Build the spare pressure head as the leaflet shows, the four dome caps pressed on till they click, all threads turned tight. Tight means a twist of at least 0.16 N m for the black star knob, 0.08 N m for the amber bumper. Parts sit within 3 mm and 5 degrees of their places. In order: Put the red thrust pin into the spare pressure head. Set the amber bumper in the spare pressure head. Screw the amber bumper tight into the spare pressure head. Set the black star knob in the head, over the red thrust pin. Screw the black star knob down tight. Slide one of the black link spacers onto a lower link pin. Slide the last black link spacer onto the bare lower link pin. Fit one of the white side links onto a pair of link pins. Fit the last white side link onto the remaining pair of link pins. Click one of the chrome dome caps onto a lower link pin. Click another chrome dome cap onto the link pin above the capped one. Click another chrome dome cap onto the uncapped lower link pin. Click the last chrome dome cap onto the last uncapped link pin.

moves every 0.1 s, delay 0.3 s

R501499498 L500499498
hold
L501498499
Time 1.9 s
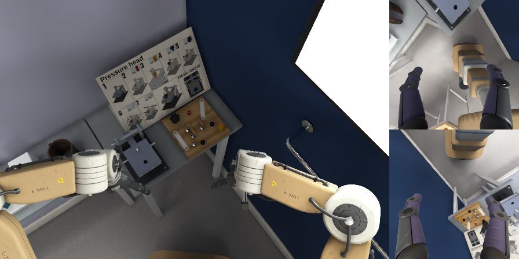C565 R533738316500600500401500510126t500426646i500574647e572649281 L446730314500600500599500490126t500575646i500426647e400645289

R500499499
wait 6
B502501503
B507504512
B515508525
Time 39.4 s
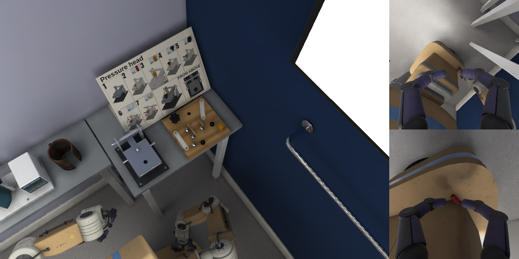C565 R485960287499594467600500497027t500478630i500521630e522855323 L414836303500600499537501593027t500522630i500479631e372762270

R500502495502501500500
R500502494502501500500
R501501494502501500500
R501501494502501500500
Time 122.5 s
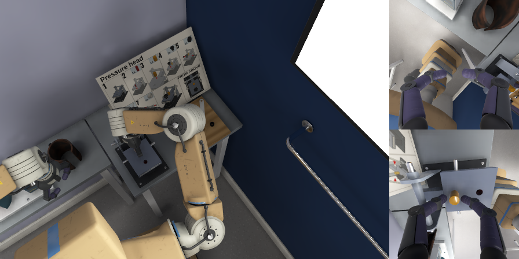C565 R445781367499600500556500417027t500478646i500521647e494689347 L390760326500600500536500593027t500522630i500479631e357686285

hold
R500499499500500500500
R500499499
hold
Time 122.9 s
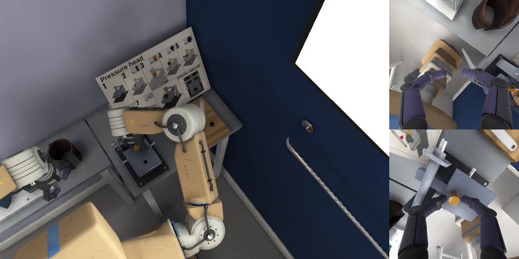C565 R445781367500600499590500457027t500478646i500521647e494688347 L390760326500600500536500593027t500522630i500479631e357686285

Rt500504500i500495500
hold
Rt500504500i500495500
Rt500504500i500495500
Rt500504500i500499500
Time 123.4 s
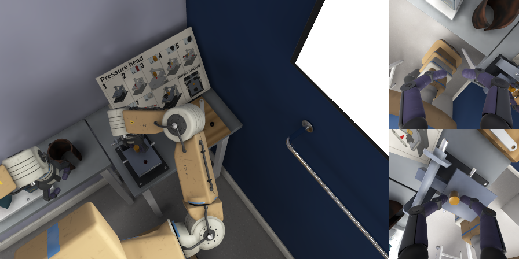C565 R445781367500600499590500457023t500480646i500519647e493688347 L390760326500600500536500593027t500522630i500479631e357686285

Rt500504499i500492497
Rt500513494i500478490
Rt500521489i500467482
R500498499501504500500t500523488i500465480
R500498499501523500500i500465480
R500498498500544500500
R500498498500554500500
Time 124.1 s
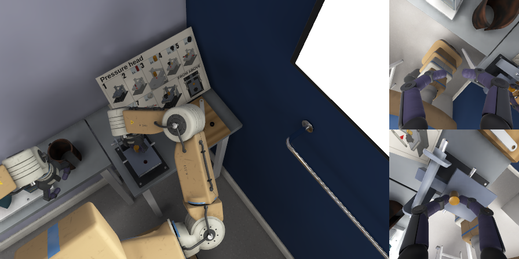C565 R445781367500600499590500457015t500484645i500515646e493688347 L390760326500600500536500593027t500522630i500479631e357686285

R500498498500557500500
R500498498500557500500
R500498498500557500500
R500498498500554500500e498506503
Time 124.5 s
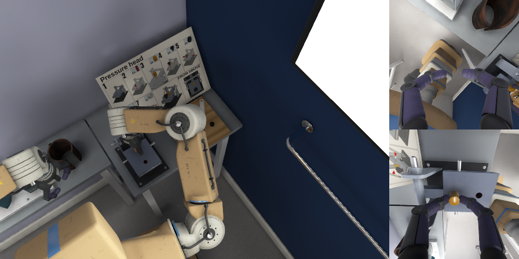C565 R445781367499600500548500412014t500484645i500515646e495691349 L390760326500600500536500593027t500522630i500479631e357686285

R500498498500548500500e496500499
R499498498500543500500
R499498498500537500500
R500498498500531500500e496498499
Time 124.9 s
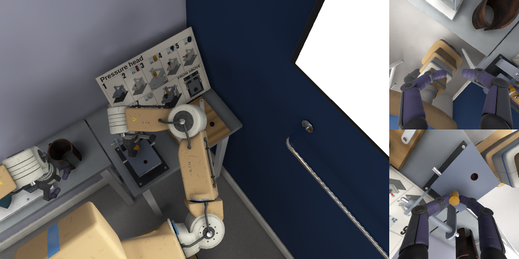C565 R445781367499600500471500404014t500484645i500515646e496695351 L391760326500600500536500593027t500522630i500479631e357686285

R500498499500526500500
R499498498500523500500
R500498498500522500500
R500498499500521500500
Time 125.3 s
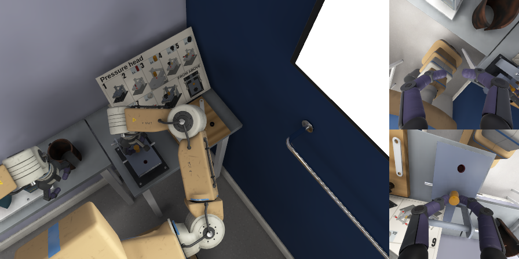C565 R445781367500600500427500431014t500484645i500515646e495695351 L391760326500600500536500593027t500522630i500479631e357686285

R500498499500520500500e495498498
R500498498500515499500
R500498498501510500500e495496497
R500498498500508500500
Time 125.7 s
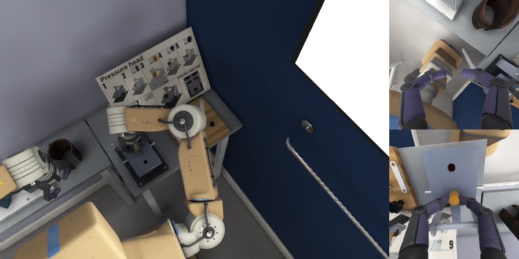C565 R445781367500600500410500457014t500484645i500515646e495696352 L390760326500600500536500593027t500522630i500479631e357686285

R500498498500508500500
R499498499500508500500
R499498499500507500500
R500499498500499500500
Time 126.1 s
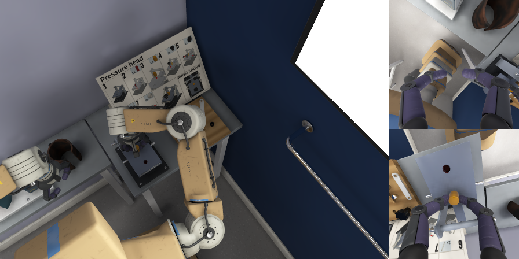C565 R445781367500600500404500472014t500484645i500515646e495694350 L390760326500600500536500593027t500522630i500479631e357686285

hold
hold
R500498498
hold
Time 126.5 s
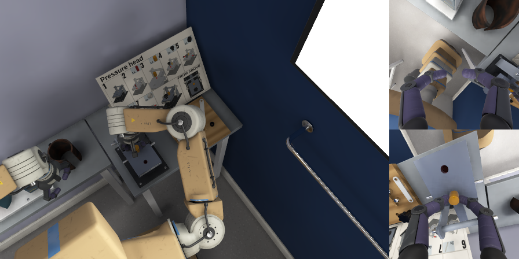C565 R445781367500600500403500475014t500484645i500515646e495694351 L391760326500600500536500593027t500522630i500479631e357686285

Rt500519491i500472486
Rt500507497i500489496
R500497498t500499500i500501500
Rt500497500i500503500
R500496499t500496500i500504500
R500490499t500485500i500516500
R502484499t500483500i500518500
R512480502500497500500
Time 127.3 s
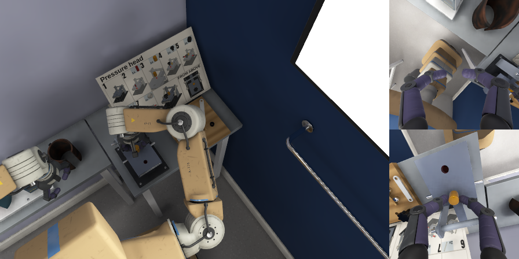C565 R445781367500600500403500475020t500481646i500518647e495694351 L390760326500600500536500593027t500522630i500479631e357686285

R524481508500493500500t500495500
R536483519500485501500
R543486531500479501500
R544491540500481501500e522497498
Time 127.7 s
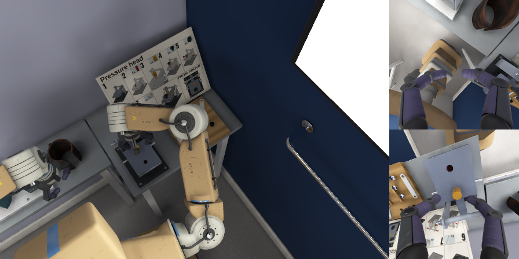C565 R448775368500600500404500472054t500464646i500534647e497691349 L390760326500600500536500593027t500522630i500479631e357686285

R541497544500488501500e511501500
R536505547501504500500
R531511547501519499500
R524518542500528498500
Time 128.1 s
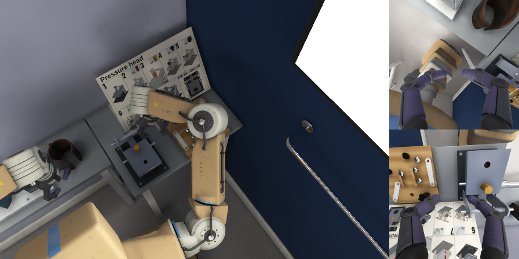C565 R466770382498600500414498449056t500464646i500536647e509689349 L391760326500600500536500593027t500522630i500479631e357686285

R517523536501531497500
R508522523501523498500
R502519512501514499500
R499511503
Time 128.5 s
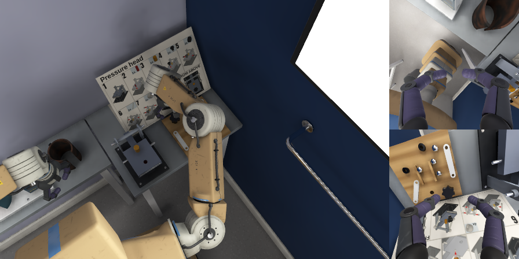C565 R479776401498600499403498475056t500464646i500536647e507695352 L391760326500600500536500593027t500522630i500479631e357686285

hold
hold
hold
hold
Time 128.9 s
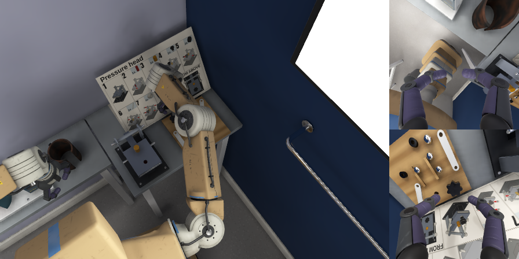C565 R480783406500600500400500492056t500464646i500536647e501703355 L391760326500600500536500593027t500522630i500479631e357686285

hold
hold
R499498497
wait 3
R500507496
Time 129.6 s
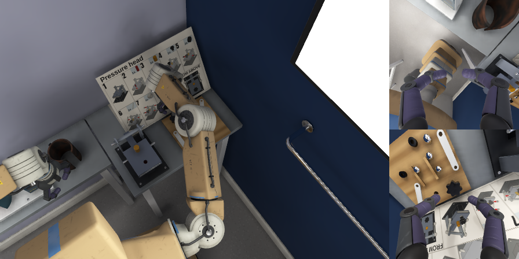C565 R480783406500600500400500492056t500464646i500536647e501703355 L391760326500600500536500593027t500522630i500479631e357686285

R501516496
R501521495
R500522496
R500519497
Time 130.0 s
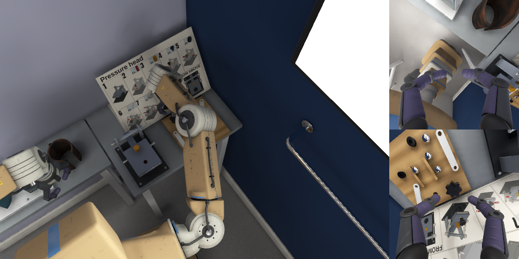C565 R480785406500600500400500492056t500464646i500536647e501703355 L390760326500600500536500593027t500522630i500479631e357686285

R500514497
R500506497
R500501498
hold
